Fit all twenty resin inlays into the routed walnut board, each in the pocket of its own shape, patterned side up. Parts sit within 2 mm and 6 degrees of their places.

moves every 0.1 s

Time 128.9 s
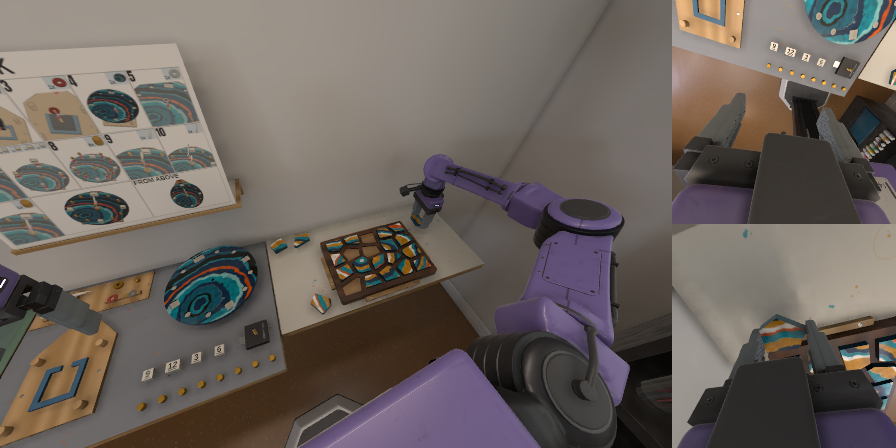C547 R575645394500600501528501404054e604572317 L405582275500600500590500544094e378547197

R445495473499451500500
R435499468499443500500e497501503
R431500466500440500500
R430500465500439500500
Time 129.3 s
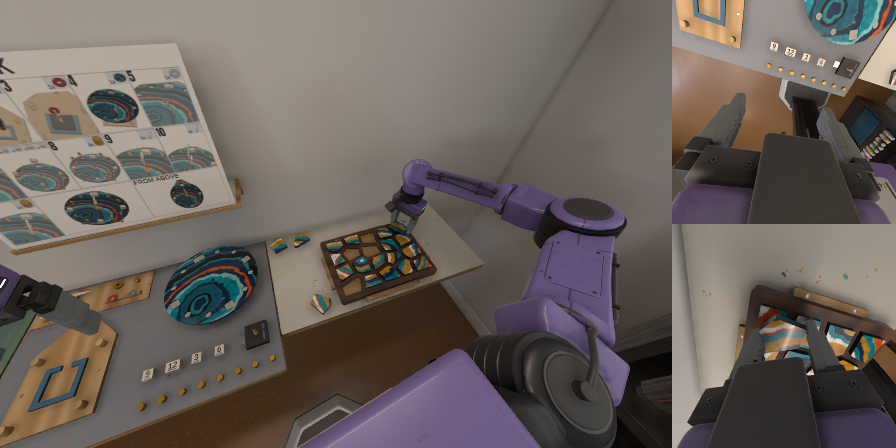C547 R555644384501600500579500439054e604571317 L405582275500600500590500544094e379547197

R430500465500439500500
R430500465499438500500
R431501465499439500500e476501518
R437504468499444501500e472502519
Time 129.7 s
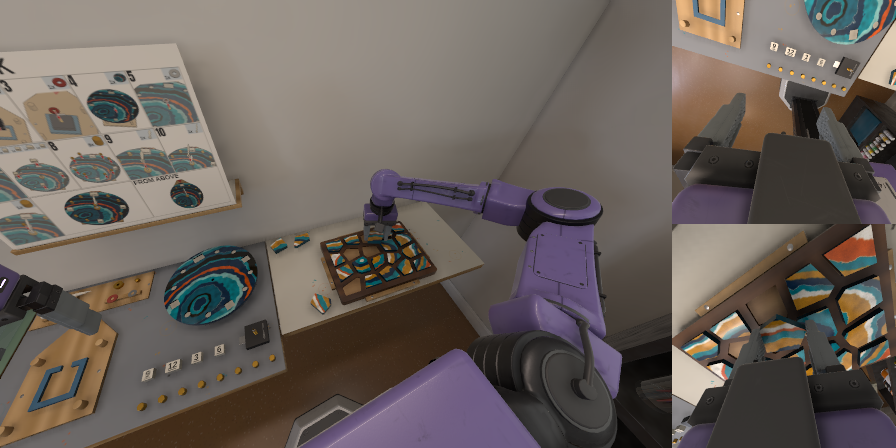C547 R534644373501600501600499499054e596570323 L405582275500600500590500544094e379547197

R445507472499452501500e473503517
R461507480500466501500e480503512
R477506488500479500500e488503507
R490503494500490500500e495503503
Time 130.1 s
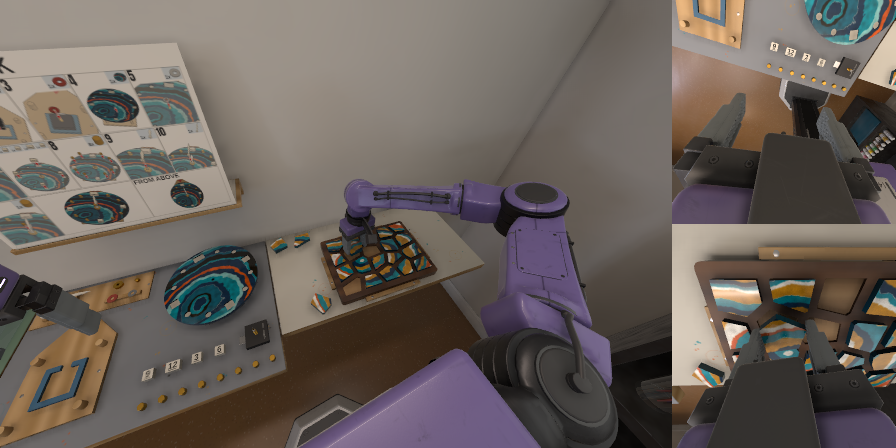C547 R516646364500600500585500552054e589571328 L405582274500600500590500544094e379547197

Re498499501
hold
hold
hold
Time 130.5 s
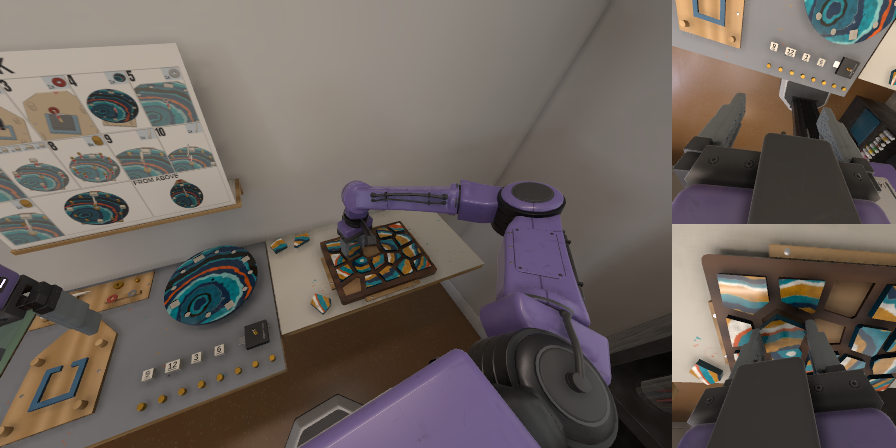C547 R515647363500600500583500555054e588571328 L405582274500600500590500544094e379547197

R500504500
R500507500
R500509500
R500509500
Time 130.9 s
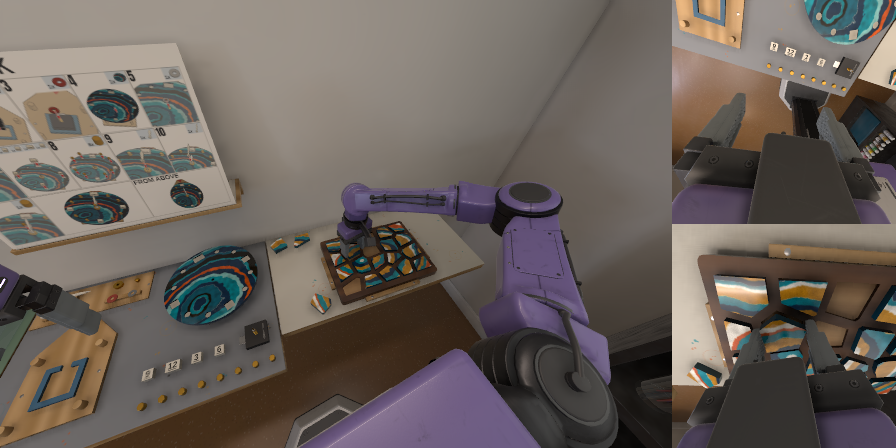C547 R515649363500600500583500555054e588571328 L405582274500600500590500544094e379547197

R500508500
R499507500
R500505500
R500504500
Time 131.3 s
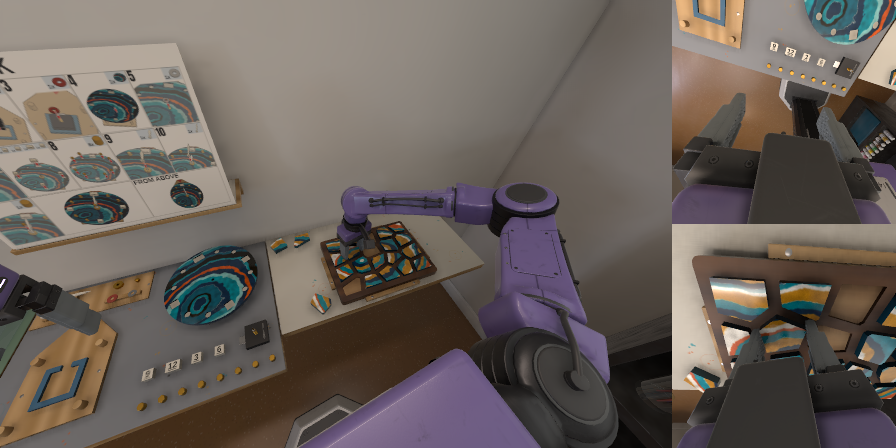C547 R515651363500600500583500555054e587572328 L405582274500600500590500544094e379547197

hold
hold
R500501500
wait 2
R500501500500500500510
R500501500500500500504
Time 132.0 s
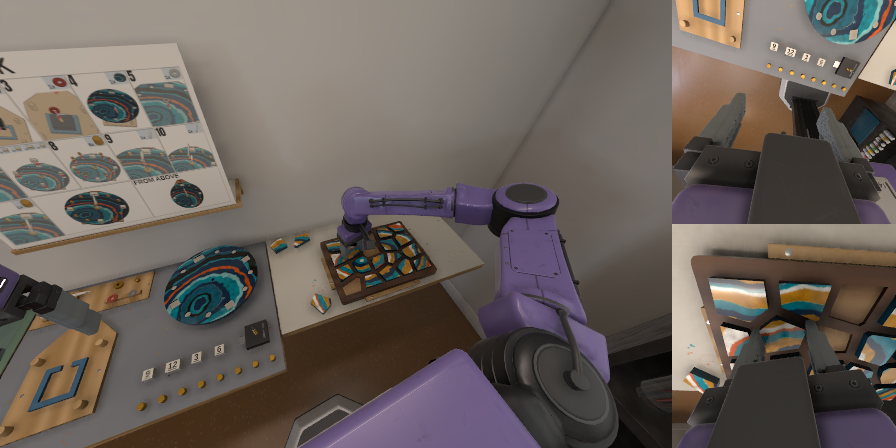C547 R515652363500600500583500555063e587572329 L405582275500600500590500544094e379547197

hold
hold
R500498500
R500493500
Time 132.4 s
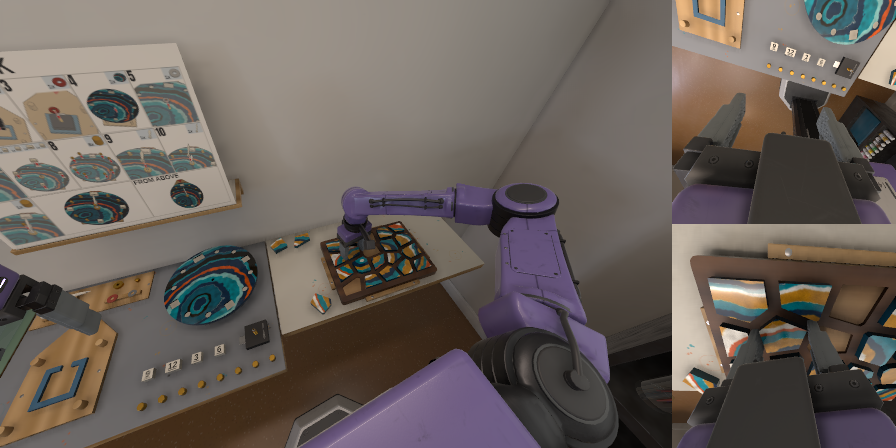C547 R515652363500600500583500555058e587572328 L405582274500600500590500544094e379547197

R500486500
R499480500
R492480503501503500500
R480486508502507500500e485497507
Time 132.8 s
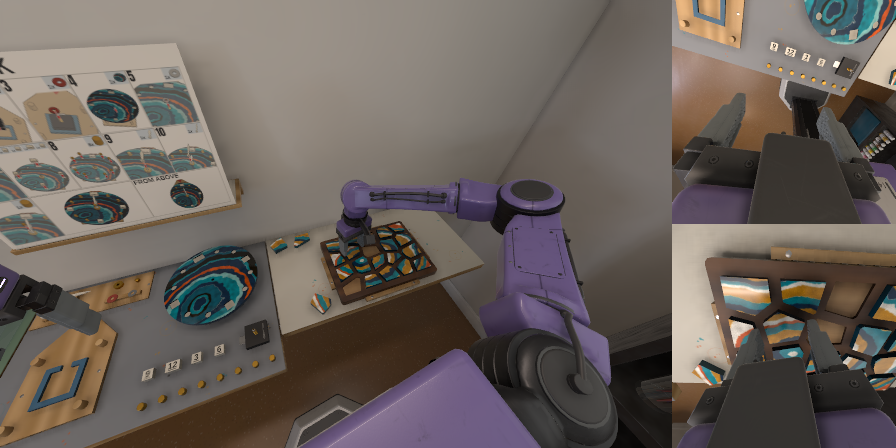C547 R514646364500600501584500554058e587570328 L405582275500600500590500544094e378547197

R463492515503513500504
R446498522504519501500
R433499527505523502500
R426500529506526502500e426499515
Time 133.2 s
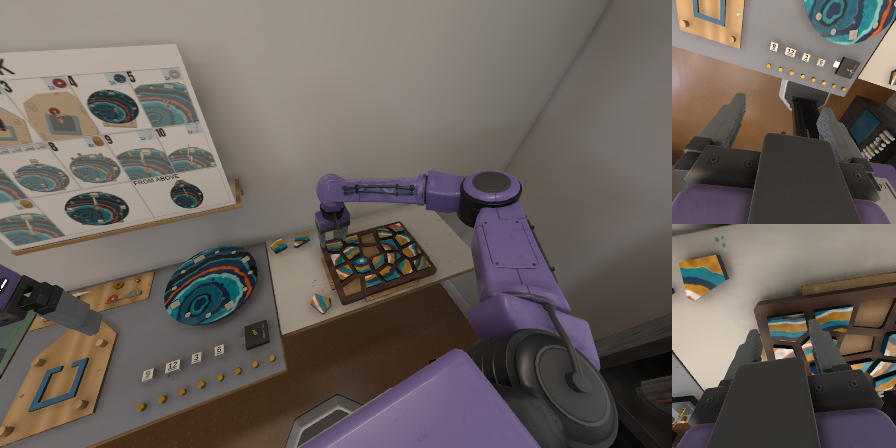C547 R495645371500600505594498534062e572569333 L405583274500600500590500544094e379547197

R428499528506526502500e425502509
R434499526506524503500e430505503
R448499521505518503500e445504498
R465500514504512502500e462506497
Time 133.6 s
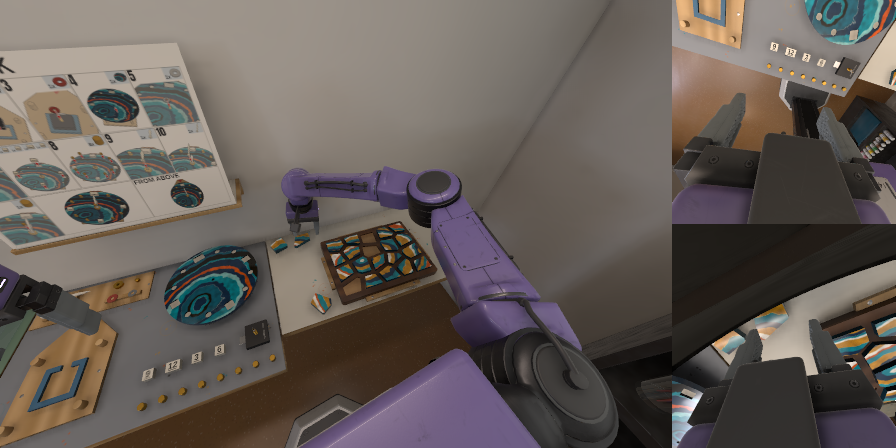C547 R476644379500600510599499510062e548570335 L405582274500600500590500544094e379547197

R482500507e482503497
R493500503502503501500
hold
hold
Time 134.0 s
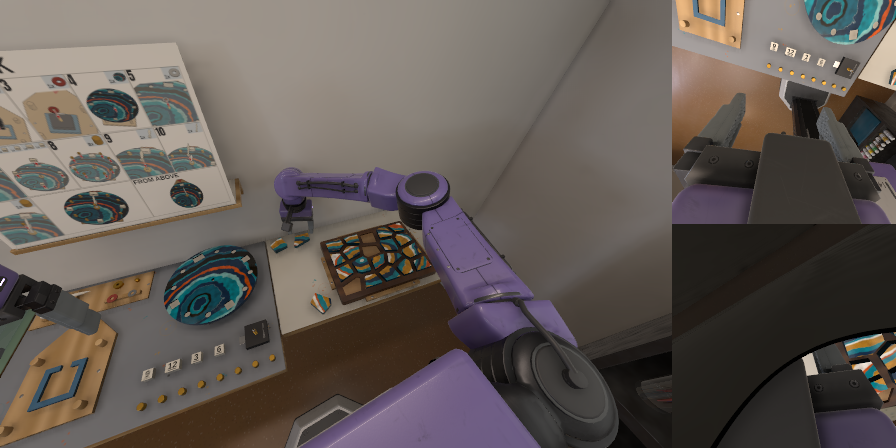C547 R471644381500599512600500504062e543571335 L405582274500600500590500544094e379547197

hold
hold
R500508500
R500516500
R500525500
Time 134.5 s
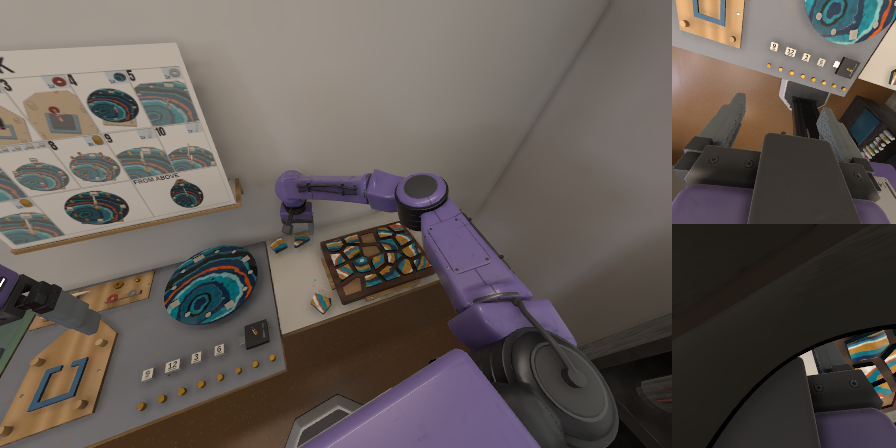C547 R471647381500599512600500504062e543571335 L405582275500600500590500544094e379547197

R500527501500499500500
R500523501
R500516500
R500508500
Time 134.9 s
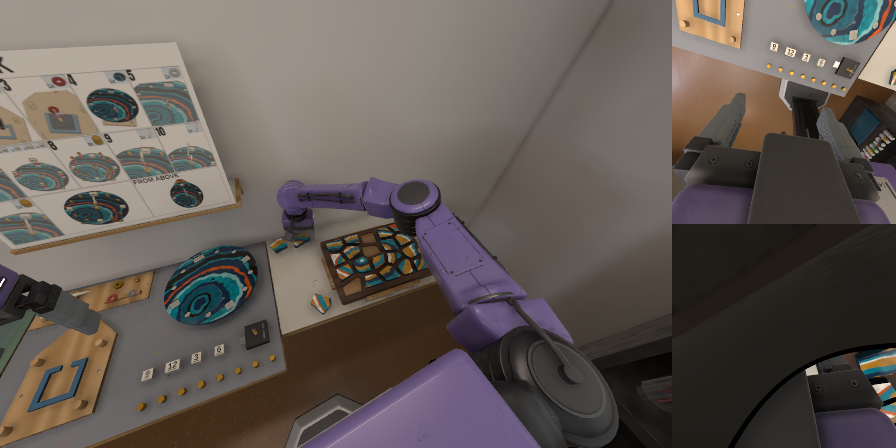C547 R471655381500599512600500505062e541575334 L405582274500600500590500544094e379547197

R500504500500500500481
hold
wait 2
R500500499
R500494499
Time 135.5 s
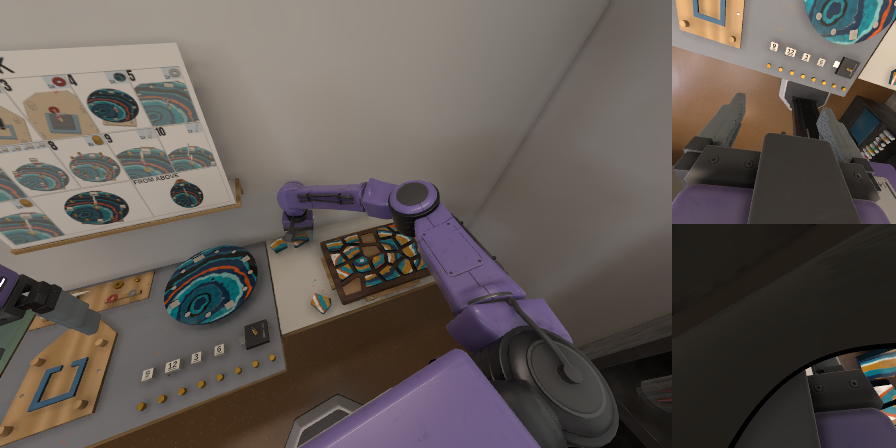C547 R471655381500599512600500505052e541576335 L405582275500600500590500544094e379547197

R500486499e505496501
R501475500
R502470498500497500500
R506473493499489499500
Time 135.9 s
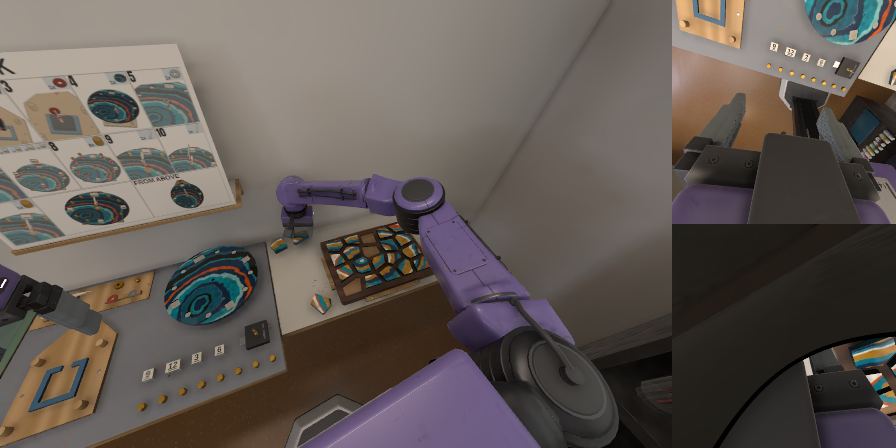C547 R471649381499599512600500506052e543573335 L405583275500600500590500544094e379547197

R511480488498478498500
R517489480497464496500e526497503
R523496473496452495500e535502502
R527499468496443494500e538504501
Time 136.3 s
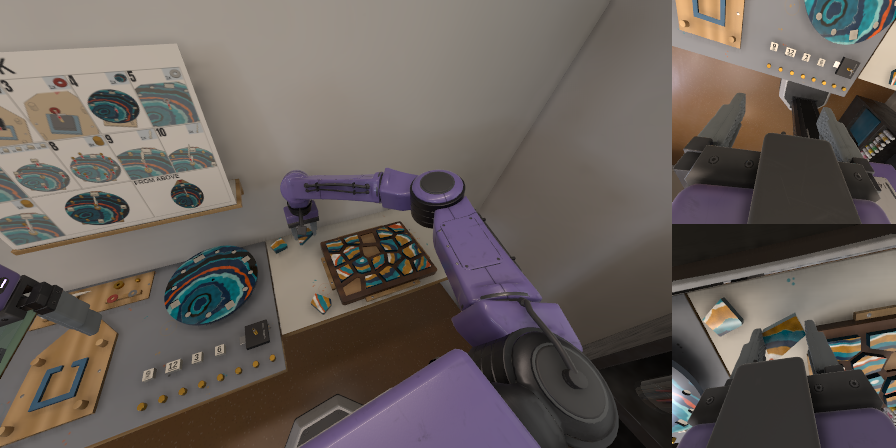C547 R476644375499600510591497541052e551571336 L405582274500600500590500544094e379547197

R530500467495439495500e538506500
R530500466495438496500e538507498
R530501465495438496500e538508496
R529501465495437497500e534508495
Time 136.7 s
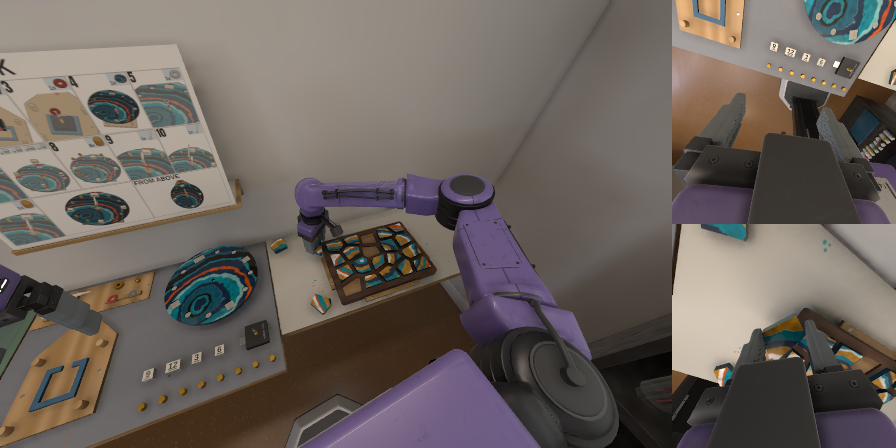C547 R486644363499600504541497591052e565573335 L405583274500600500590500544094e378547197

R529501465495437498500e535507493
R529501465495437499500e535508492
R530500465495437500500e534509490
R530500465495437501500e532509489
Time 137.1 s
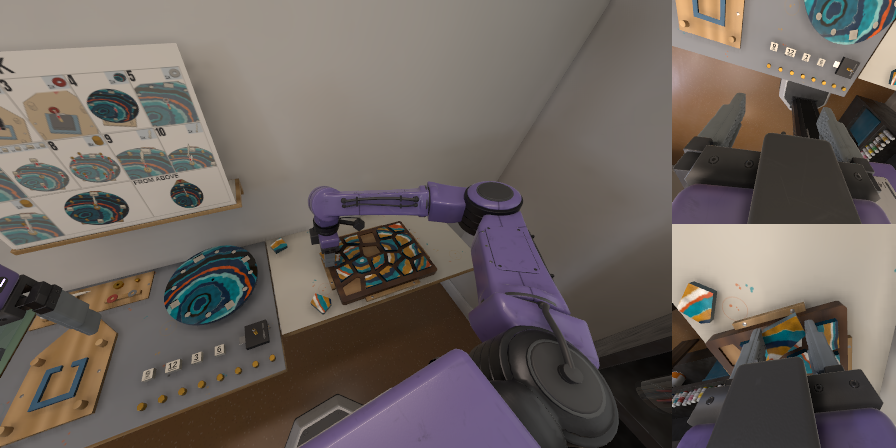C547 R496644351499600499467501595052e577575333 L405582274500600500590500544094e379547197

R530501465495438502500e532511487
R529501465495438503500
R529502466495439503500
R527504469495443504500
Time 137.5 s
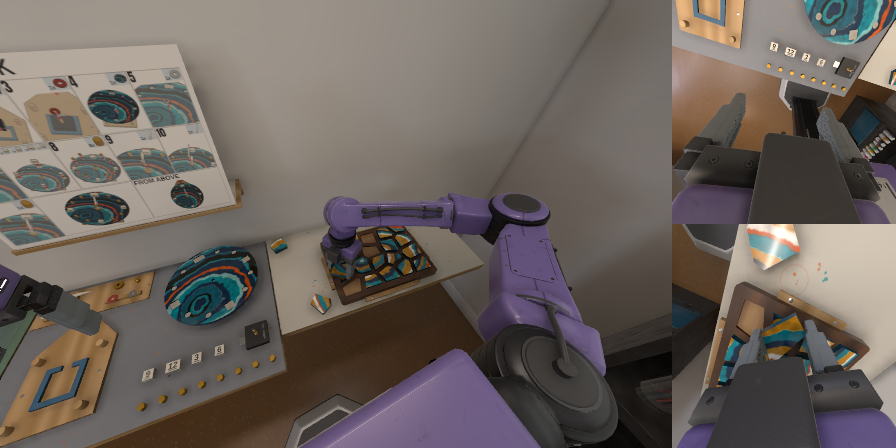C547 R506644340499600493412503548052e588578328 L405583275500600500590500544094e378547197

R523507473495451504500e522507487
R517508480496465503500e515508490
R510507488498478502500
hold
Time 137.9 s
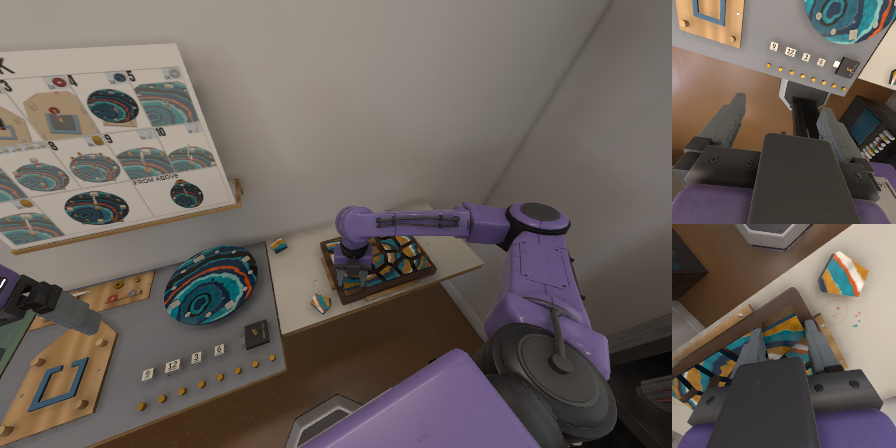C547 R512646333500599488400500504052e595580324 L405582275500600500590500544094e378547197

hold
hold
hold
R500503499500500500500
R500507499
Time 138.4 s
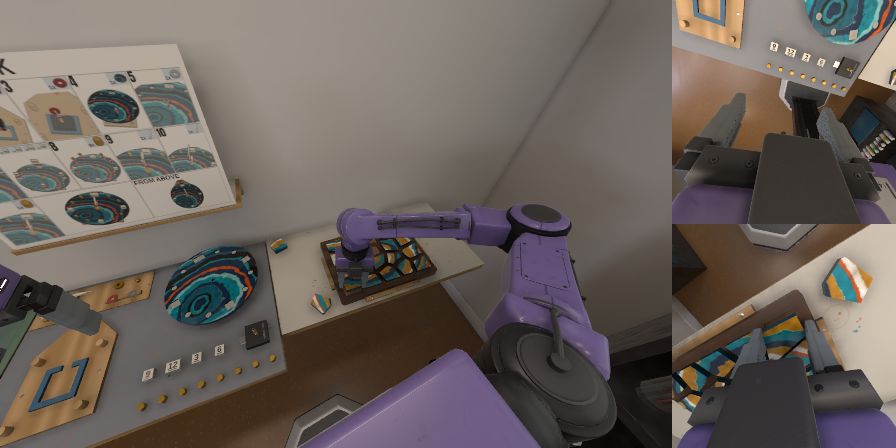C547 R513647332500599488400500499052e595581324 L405583275500600500590500544094e379547197

R500509498500499500500
R500509499
R500508500
R500507500
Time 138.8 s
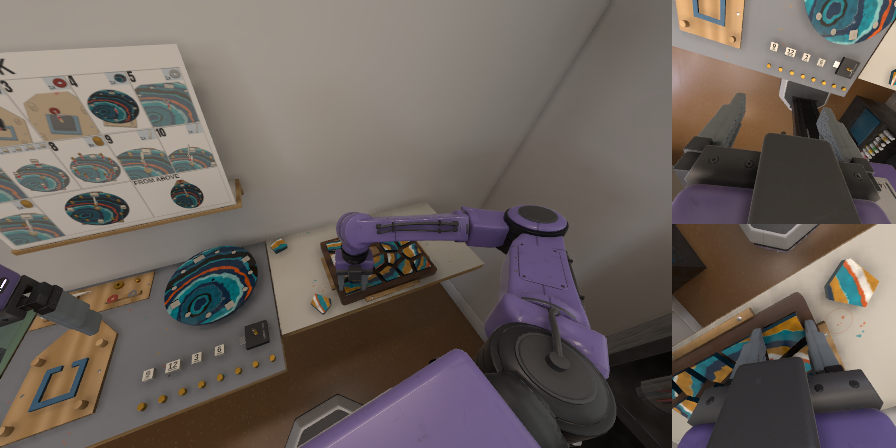C547 R513650331500599488400500498052e595582324 L405583274500600500590500544094e379547197

R500506500
R500505500
hold
hold
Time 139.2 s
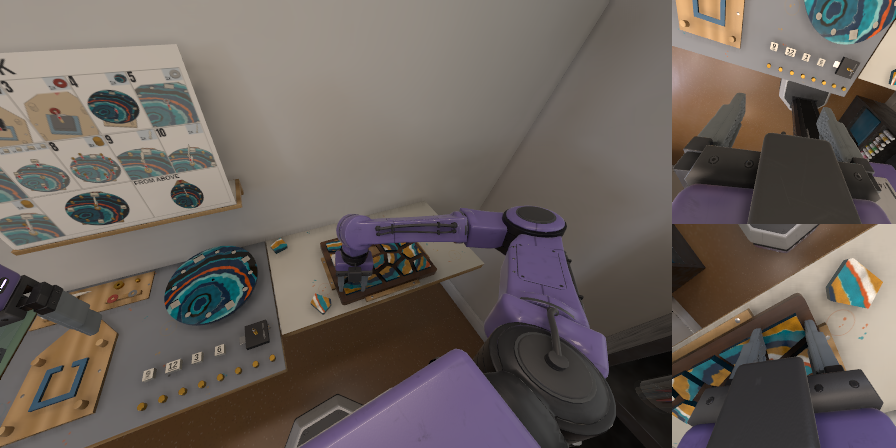C547 R513651332500599488400500498052e594582324 L405583275500600500590500544094e378547197

hold
hold
R500501500500500500510
R500501500500500500504
hold
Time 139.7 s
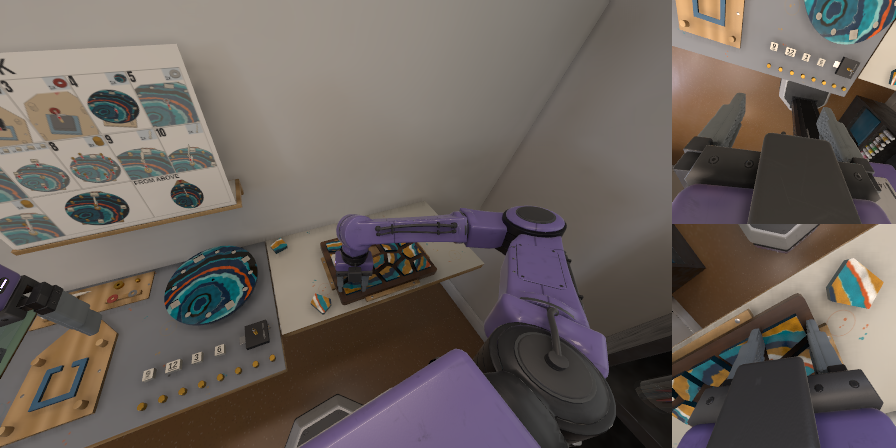C547 R513652331500599488400500498056e594582324 L405583275500600500590500544094e379547197

hold
R500499500
R500495500
R500490500
R499485499501500500500
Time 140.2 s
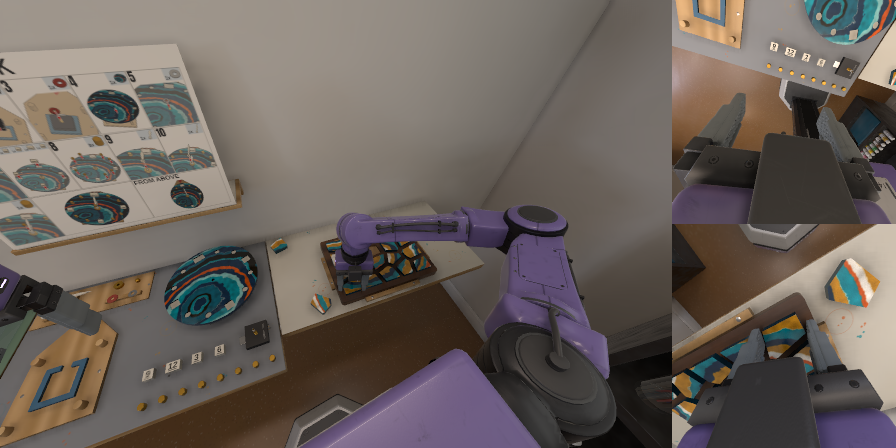C547 R513650331500599488400500498056e595582324 L405583274500600500590500544094e379547197

R496482497
R483485491503497500500
R467490484505494500512e473502516
R451496477507491501500
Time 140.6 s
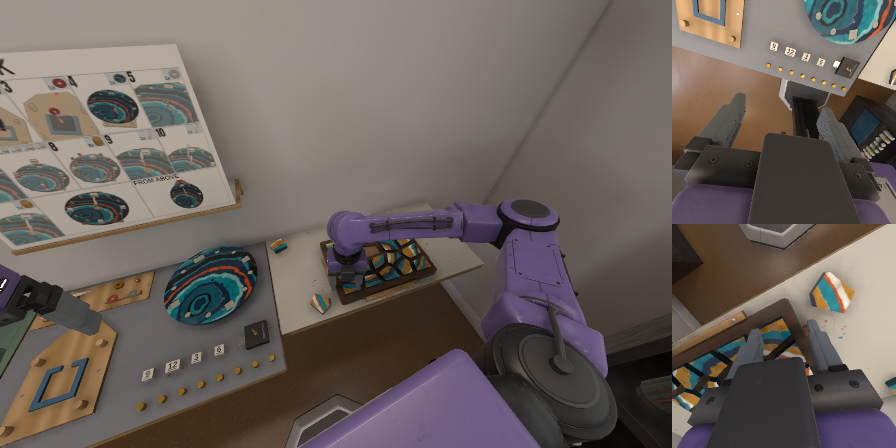C547 R506645328500600492400500493068e591580326 L405582275500600500590500544094e378547197

R444499473508490501500
R454500477507492501500
R469500484505495500500
R486500492
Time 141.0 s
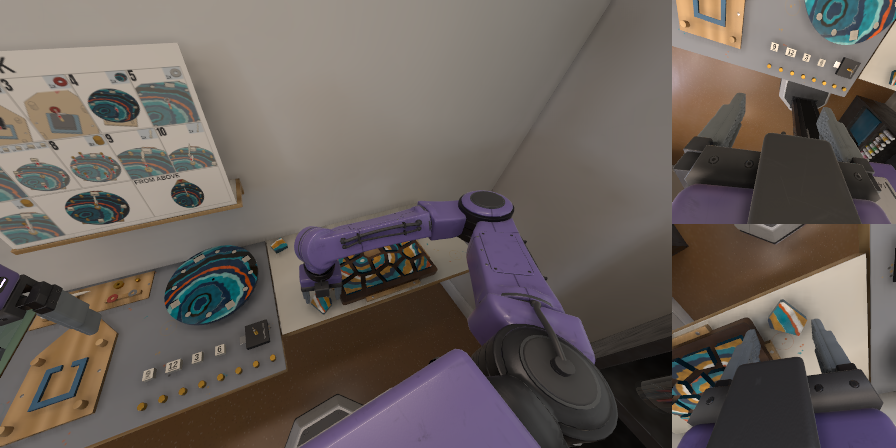C547 R493645321500600499401500485068e575580333 L405582275500600500590500544094e379547197

R495500497
hold
hold
hold
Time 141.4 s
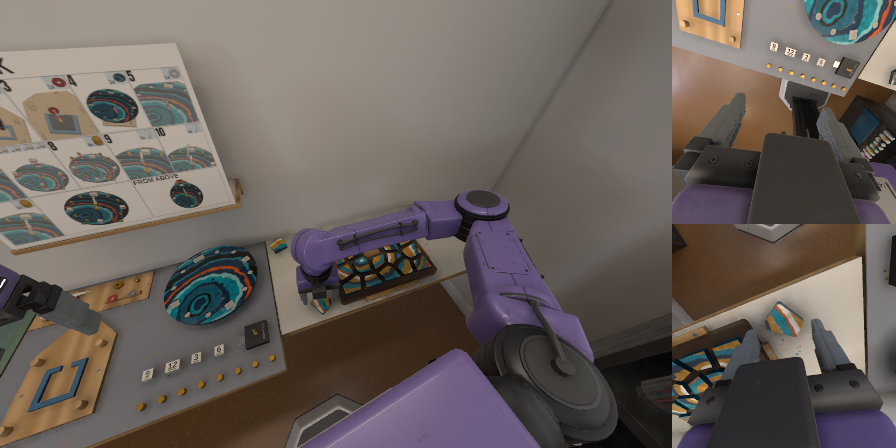C547 R491645320500600500401500485068e573580334 L405582274500600500590500544094e378547197

R500508500
R500517500e501512499
R501525500e500518498
R500526501e500518498
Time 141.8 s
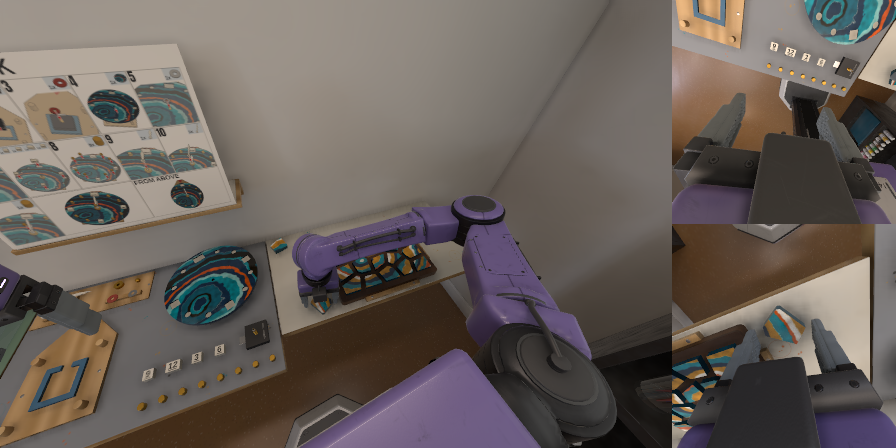C547 R491651320500600500401500485068e573583333 L405582275500600500590500544094e379547197

R500522500e500511499
R500516500e500508499
R500509500e500505499
R500505500500499500481e501502500
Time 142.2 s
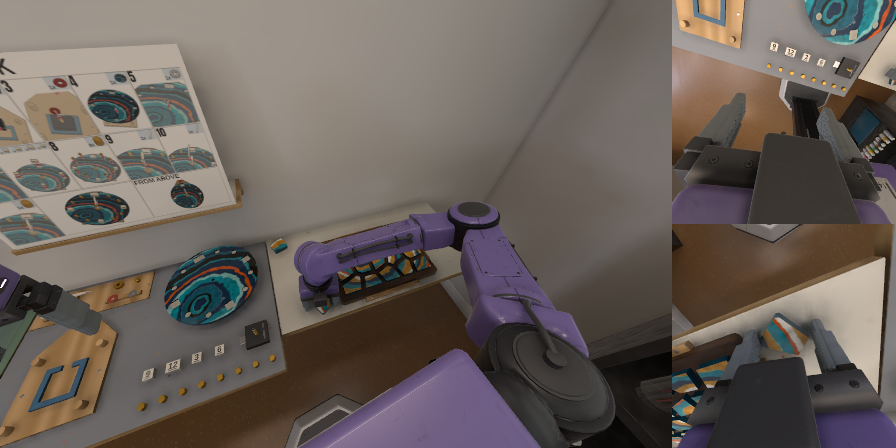C547 R491656320500600500401500485067e573587333 L405583275500600500590500544094e379547197

Re501501500
hold
hold
R500499500
R500494500
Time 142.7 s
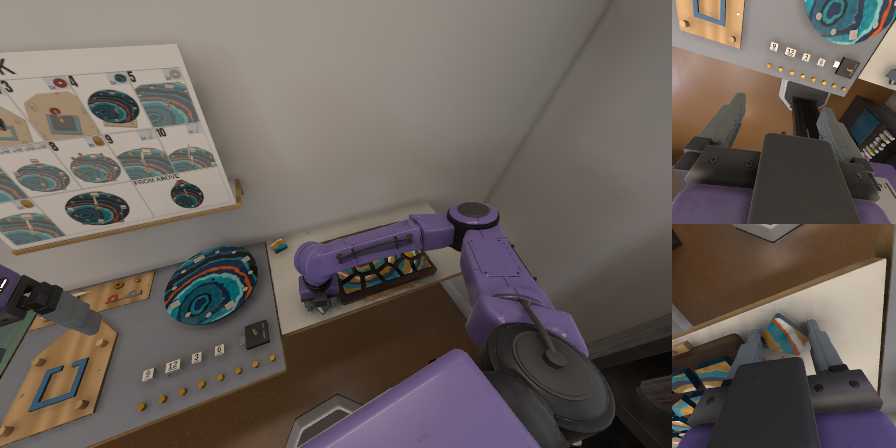C547 R491656320500600500401500484058e573587333 L405583275500600500590500544094e379547197

R500486500
R501476500500501501500
R502470502500503500500
R507472507500512500500
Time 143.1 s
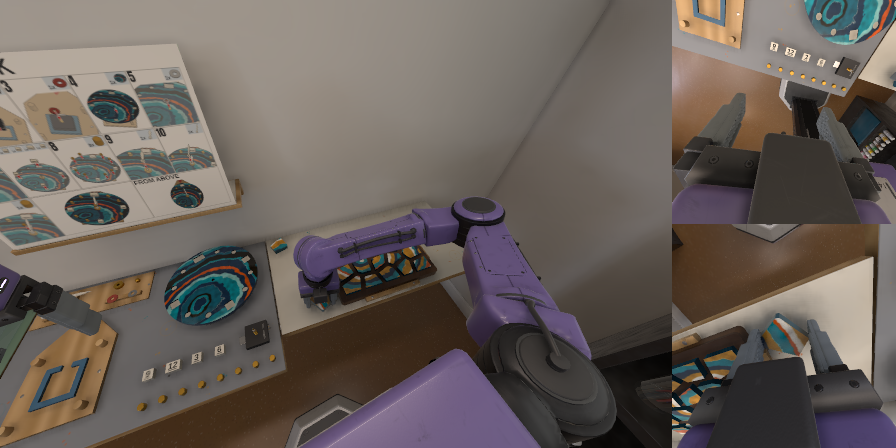C547 R491650320500600500401500485058e574583333 L405583274500600500590500544094e379547197

R513480515500522500500e515488496
R522490525500537500500e523490493
R529496534500549500500e528492490
R534499539500557500500e531492488
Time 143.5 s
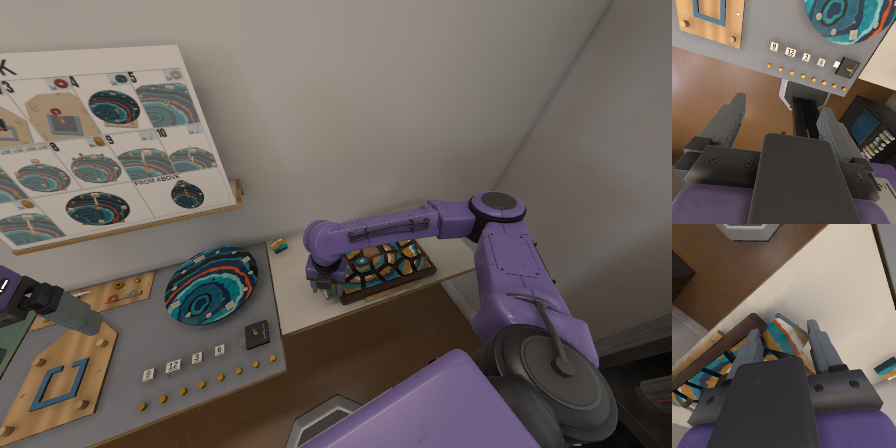C547 R497644328500600500402500522058e581579331 L405583274500600500590500544094e379547197

R535499541500560500500e531495486
R535500541500561500500
R536500542500562500500
R536500542500562499500
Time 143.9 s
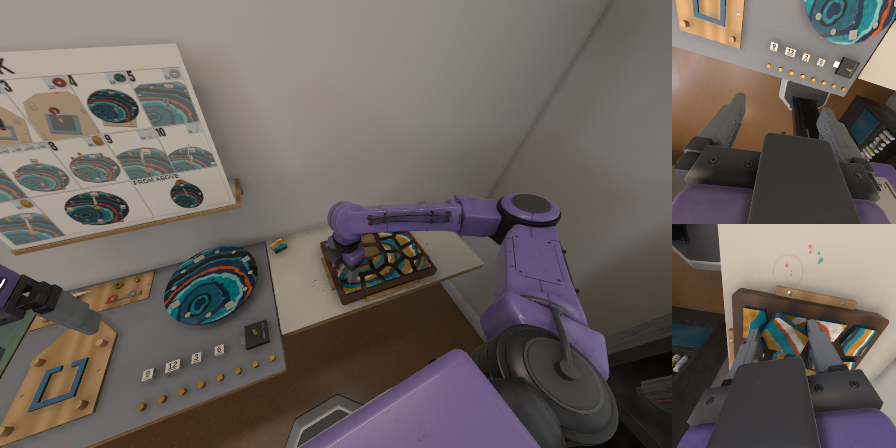C547 R509644342499600500442500581058e591577327 L405582275500600500590500544094e379547197

R536500542500562500500e519495489
R536500542500561500500e516498489
R536501541500560500500e514500491
R533503538500556500500e510500493
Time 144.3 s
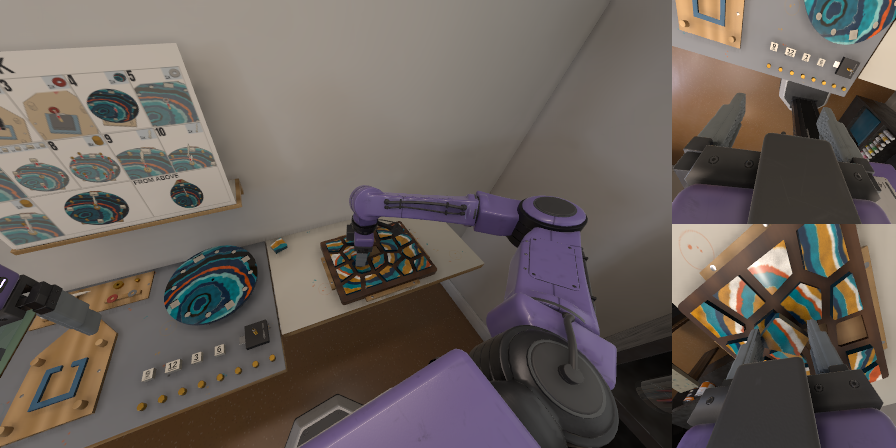C547 R522644357500600500512500599058e597575323 L405582274500600500590500544094e379547197

R528506533500549500500e506500496
R520507524500535500500e503501498
R512506514500521500500
R505503506
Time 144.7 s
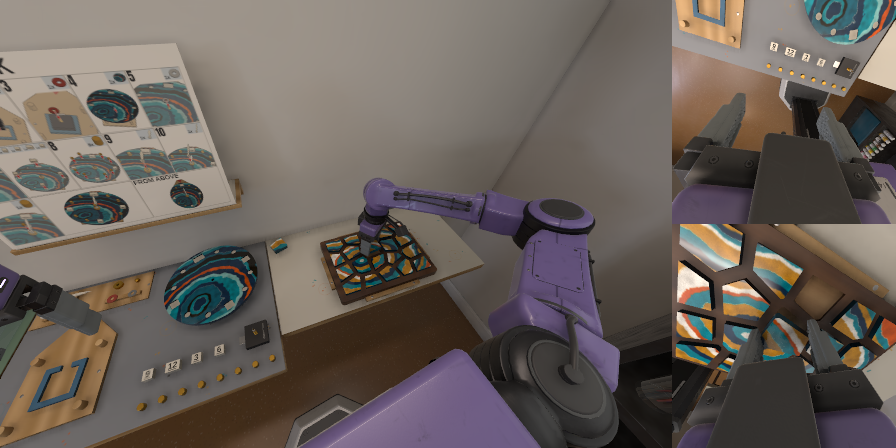C547 R529647366499600500556501583058e599575321 L405582274500600500590500544094e379547197

R502501502500503499500
R500500500
hold
hold
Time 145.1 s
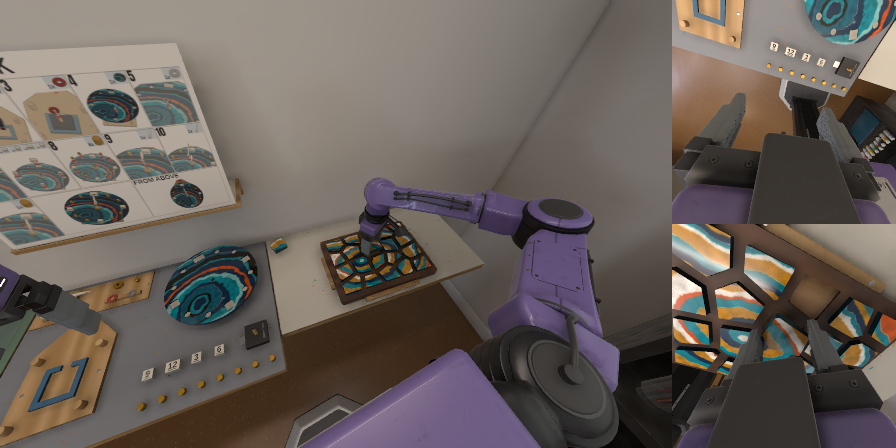C547 R530647367500600500559500581058e599575322 L405582275500600500590500544094e379547197

R500504500
R500507500500501500500
R500509500
R500509500
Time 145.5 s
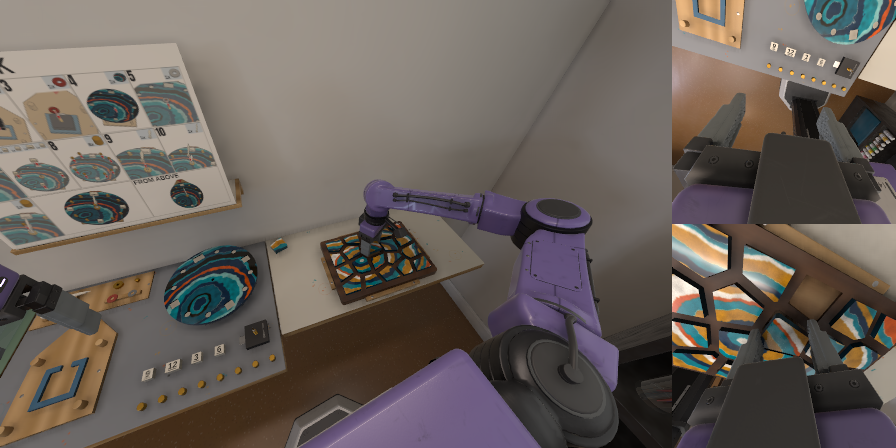C547 R530649367500600500559500581058e598576322 L405582275500600500590500544094e379547197

R500508500
R500507499
R500506499
R500506500
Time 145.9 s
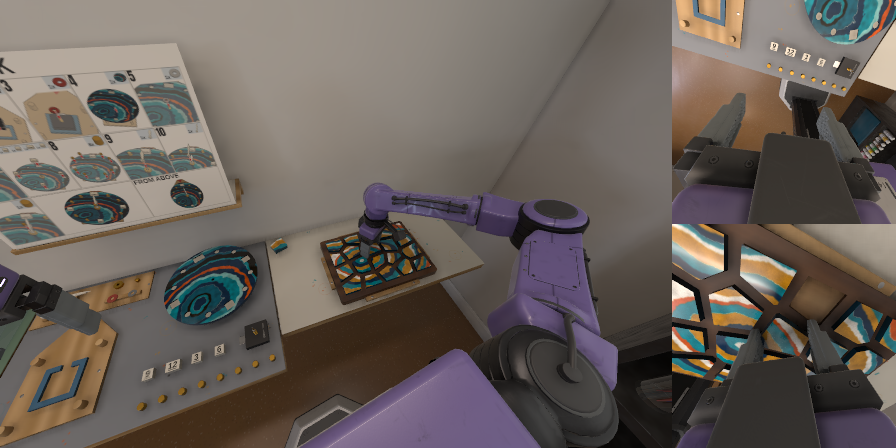C547 R530651366500600500559500581058e598576322 L405582275500600500590500544094e379547197

hold
hold
hold
R501501500
R501500500500500500510
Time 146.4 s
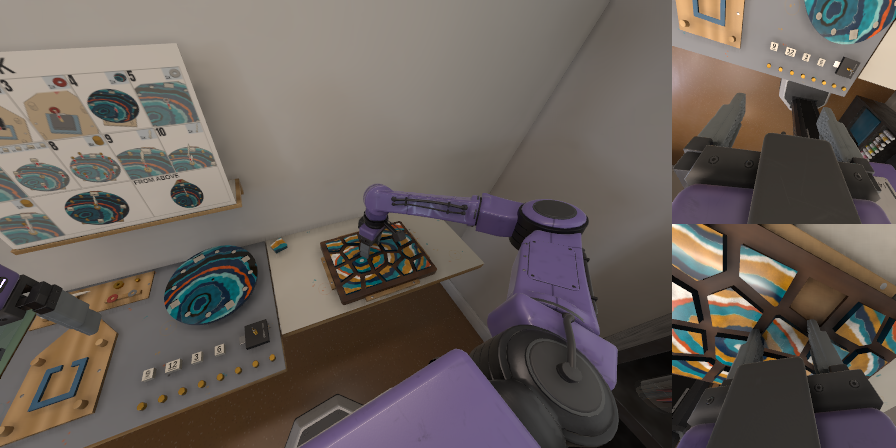C547 R530652367500600500559500581058e598577322 L405582275500600500590500544094e379547197

R501500500500500500504
hold
hold
R500499500
R500495500
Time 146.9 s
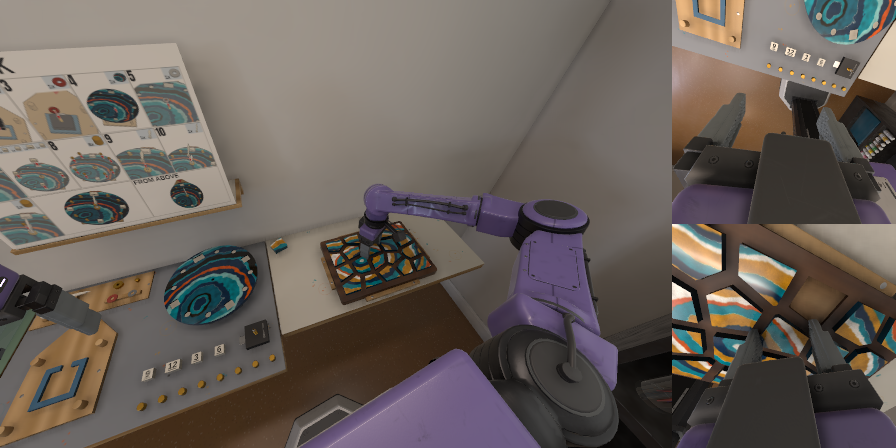C547 R530652366500600500559500581062e598577322 L405582275500600500590500544094e379547197

R499489500
R499483500
R496480500
R485484501501501500500
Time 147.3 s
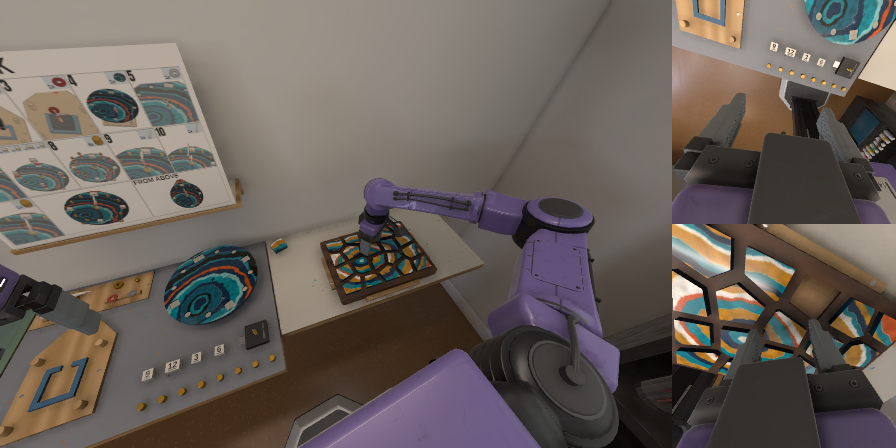C547 R529646367500600500559500581062e598575322 L405582275500600500590500544094e379547197

R469489502501502501494
R449496505502504501500e464500523
R432498507502505502500e451501527
R420500507503506503500e441503528
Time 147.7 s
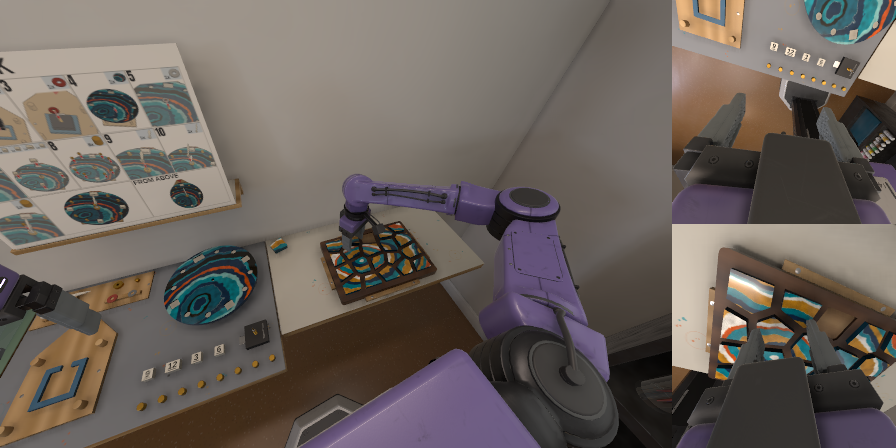C547 R512644368499600502563499578056e588574328 L405582274500600500590500544094e378547197

R415499507503506503500
R414499506503506503500
R414499506503506504500e426501514
R414500507503506504500e424505507
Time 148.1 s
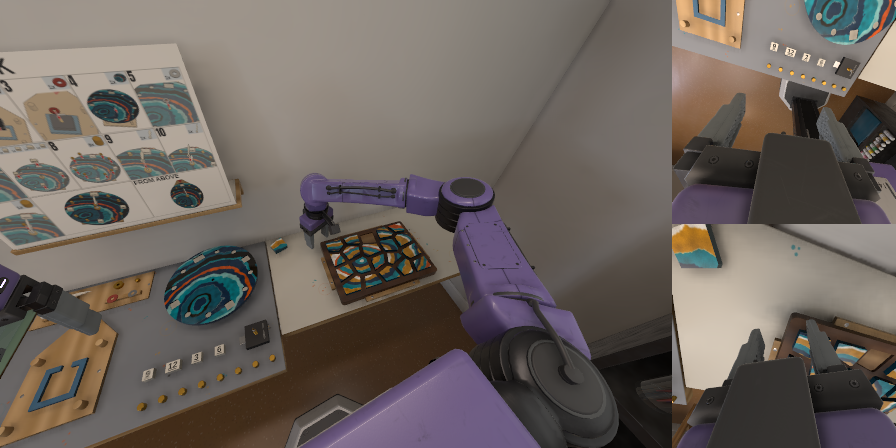C547 R482644370496600505568499573056e564574335 L405582275500600500590500544094e379547197

R415500507503506504500e423507500
R421500506503505504500e425507493
R431499505503504504500e433507489
R451499504503503503500e453505488
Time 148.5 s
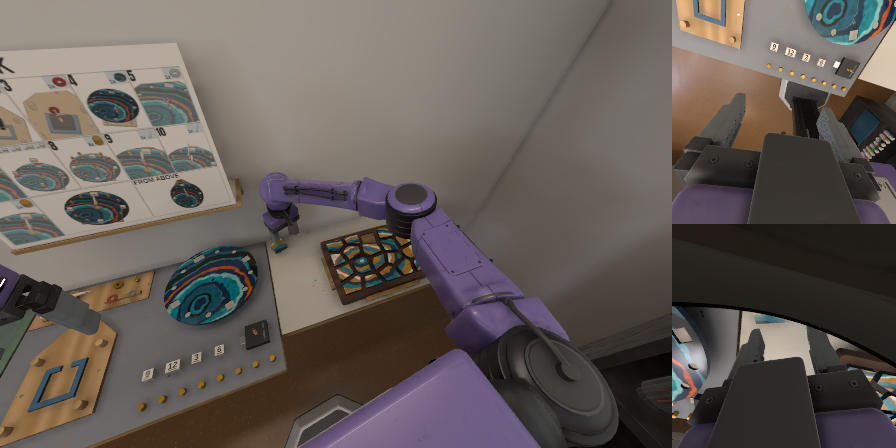C547 R457644372493599507573500569056e538576334 L405582274500600500590500544094e379547197

R471500502e470505492
R487500502
hold
R499499501
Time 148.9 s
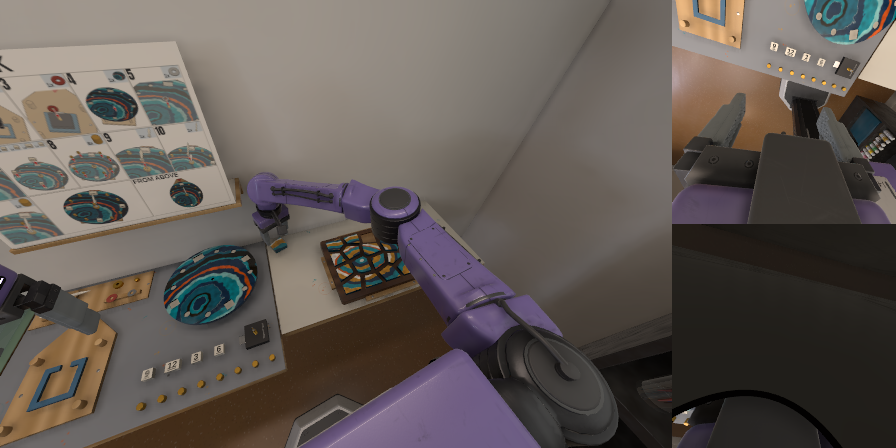C547 R451644373492599509573500568056e530577331 L405582274500600500590500544094e379547197

hold
hold
R500508500
R500517501
R501526500
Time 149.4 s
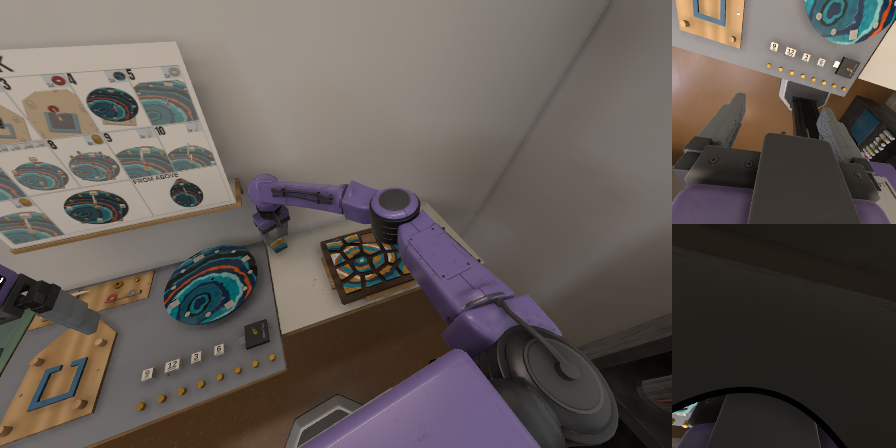C547 R451646373492599509573500568056e530578332 L405582275500600500590500544094e379547197

R500527500
R500523500
R500515500
R500509500
